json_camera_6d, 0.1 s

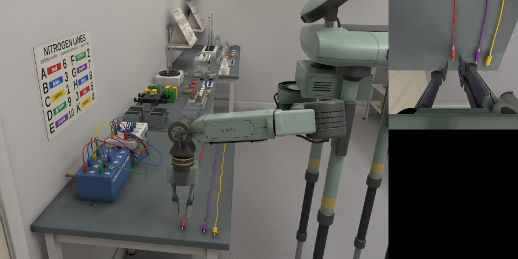R -33 232 1044, -2 94 33, 99 6 -11, 22. Base. Camera 1443, 1 -92 -38
{"arm": {"position": [-0.033, 0.232, 1.044], "rotation": [0.127, -0.326, 0.937, 0.992, 0.058, -0.114], "gripper": 0.022}, "base": [0.000, 0.000, 0.000]}

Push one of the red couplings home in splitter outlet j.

{"arm": {"position": [-0.032, 0.240, 1.059], "rotation": [0.119, -0.326, 0.938, 0.993, 0.055, -0.106], "gripper": 0.022}, "base": [0.000, 0.000, 0.000]}
